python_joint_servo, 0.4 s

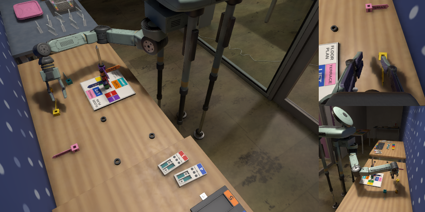R joints 65 79 -78 86 109 -85 -61, 773 -87 97, 8 56 -82, 99 -15 -1, 48. Torso joints 602. Base. Camera 725 872 944, -34 -56 -76, -86 52 0
arm.servo_j([1.135, 1.374, -1.359, 1.503, 1.894, -1.478, -1.065])
arm.gripper.move(0.048)
torso.move(0.602)
base.move(0.000, 0.000, 0.000)

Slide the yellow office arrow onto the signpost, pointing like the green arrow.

arm.servo_j([1.017, 1.347, -1.384, 1.357, 1.852, -1.411, -1.089])
torso.move(0.603)
